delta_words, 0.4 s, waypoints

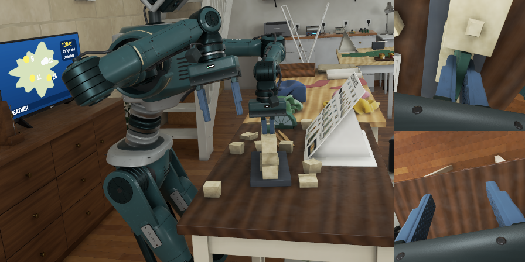R 42 232 1009, 13 96 -23, -95 19 24, 66. L 193 404 1361, 0 100 0, -99 0 13, 9. Base. Camera 522, -2 26 97, 100 7 0

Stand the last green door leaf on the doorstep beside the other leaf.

R right 0 L right 0 open 31
